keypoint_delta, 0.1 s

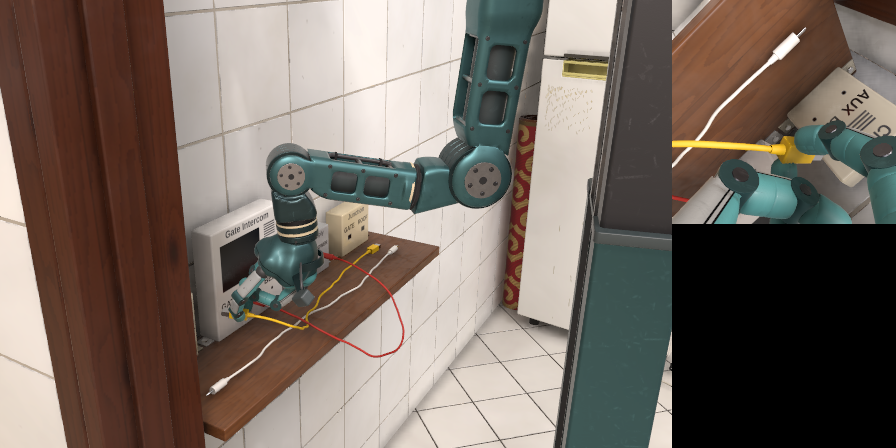R -138 501 916, -56 82 10, -81 -57 14, 24, tips 0 29 107, 15 9 150, -12 7 148. Base. Camera 611, 0 36 93, 100 1 0

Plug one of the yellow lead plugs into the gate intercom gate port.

R517492514488490519515506522t500500499i480489487m517490489 B500500500
